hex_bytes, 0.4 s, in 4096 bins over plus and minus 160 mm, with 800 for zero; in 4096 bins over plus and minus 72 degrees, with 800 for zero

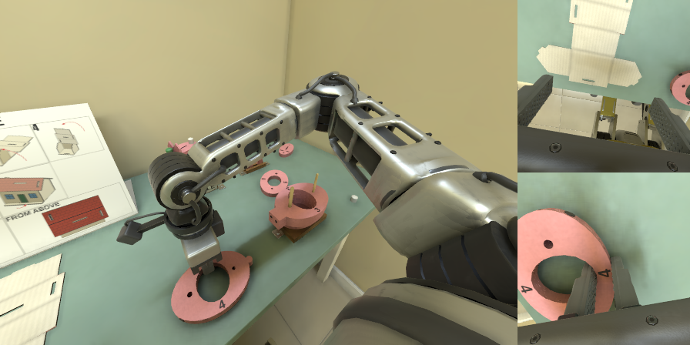R -107 347 183, 0 100 0, -53 0 85, 18. L -334 126 21, 0 100 0, 82 0 57, 110. Base. Head -35 35. Camera 369, 0 57 82, 100 0 0

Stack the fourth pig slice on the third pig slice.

5A477552E7FC8027E6E7D800800800800800800000800800800800800
